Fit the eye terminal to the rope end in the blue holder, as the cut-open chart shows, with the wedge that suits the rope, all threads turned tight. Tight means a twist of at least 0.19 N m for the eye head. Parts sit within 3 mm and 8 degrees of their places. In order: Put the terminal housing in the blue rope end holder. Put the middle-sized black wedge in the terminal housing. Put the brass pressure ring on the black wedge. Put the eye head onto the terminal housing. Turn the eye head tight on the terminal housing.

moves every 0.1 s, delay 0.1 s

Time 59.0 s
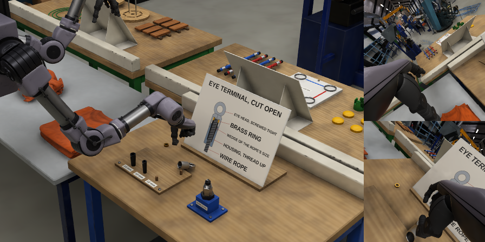C530 R499803733498600501548500588018t515523608i523569609m505543574r489540566l473537560e423762667 L423710826500600500428500431096t515512623i526395624m505394625r484394622l460398603e376723769

R483519548499505499500
R483522545499505499500i500501500m500501500
R484525543500504499500
R484531541500504499500
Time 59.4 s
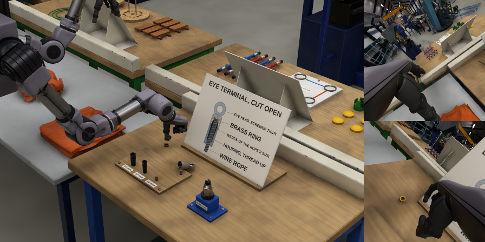C530 R492812753499600500554501584019t515523608i523570610m505543574r489540567l473537560e415762686 L423710826500600500428500431096t515512623i526395624m505394625r484394622l460398603e376723769

R488533533500503499500
R492534524500503499500
R495530513
R498523505500502499500
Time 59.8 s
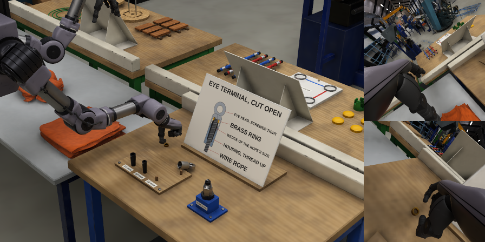C530 R487825766499600500558501582019t515523608i523570609m505544574r489540567l473537560e412759698 L423710826500600500428500431096t515512623i526395624m505394625r484394622l460398603e376723769

R500515500
R500508499
hold
hold
